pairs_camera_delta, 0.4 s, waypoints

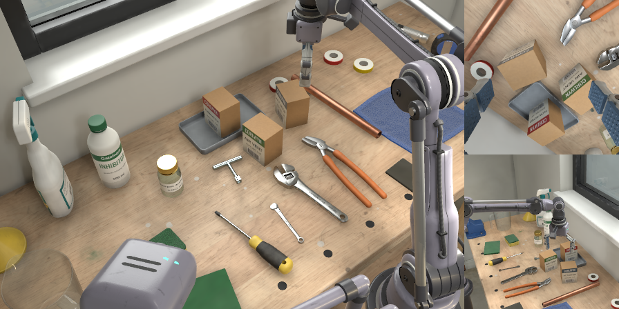R 167 -193 1113, 4 67 74, -14 74 -66, 106. Camera 1768, -4 -67 -74

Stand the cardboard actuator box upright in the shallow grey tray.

position x=-20 y=+15 z=+76 rotation rx=-0.7 ry=-17.6 rz=-19.1
